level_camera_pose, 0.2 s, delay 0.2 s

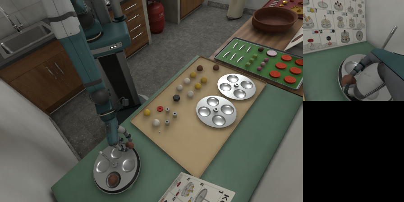R -188 618 251, 42 90 -9, -21 0 -98, 14, tips 16 26 124, 15 66 125, 6 45 63. Camera 705, -11 79 60, 99 14 0
R453654313542590491479500402014t500500500i500500500m500500500

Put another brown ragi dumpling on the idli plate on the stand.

R437659309540591487469500405000t501509498i501491498
